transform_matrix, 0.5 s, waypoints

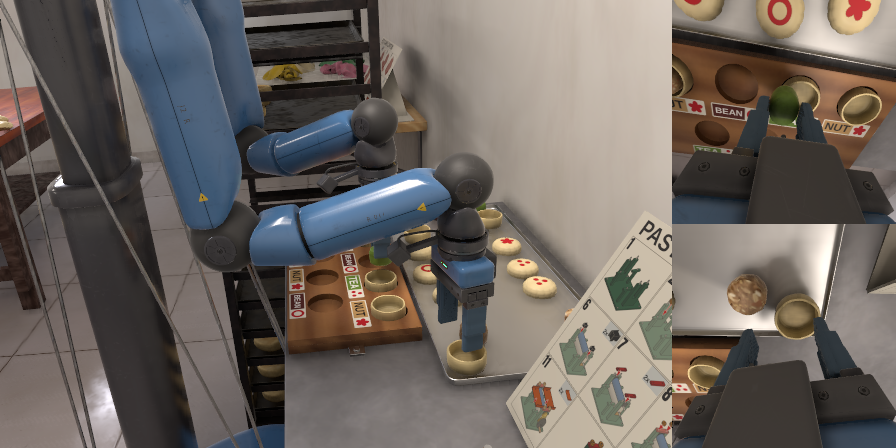R 428 -242 60, 0 0 -100, 22 -98 -1, 65. L 344 -16 90, 0 1 -100, 0 -100 -1, 34. Base. Camera 242 -934 544, 3 91 -40, 100 -6 -7
right matrix: 0.975 0.221 -0.004 0.428 0.222 -0.975 0.005 -0.242 -0.003 -0.005 -1.000 0.060; gripper: 0.065
left matrix: 1.000 0.001 0.005 0.344 0.001 -1.000 0.009 -0.016 0.005 -0.009 -1.000 0.090; gripper: 0.034
base: 0.000 0.000 0.000

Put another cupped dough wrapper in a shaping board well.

right matrix: 0.966 0.257 0.002 0.434 0.257 -0.966 -0.001 -0.257 0.001 0.002 -1.000 0.058
left matrix: 1.000 0.002 0.003 0.338 0.002 -1.000 -0.002 -0.039 0.003 0.002 -1.000 0.087; gripper: 0.032
